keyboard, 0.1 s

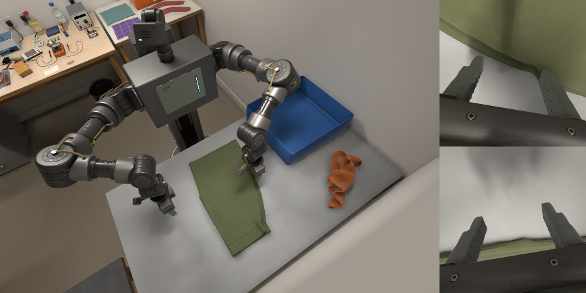R -288 877 276, 0 100 0, -51 0 86, 72. L 67 945 439, 0 100 0, -51 0 86, 72. Camera 996, -8 85 53, 100 9 0

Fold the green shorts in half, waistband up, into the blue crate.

R> d15 w3 L> a4 s3
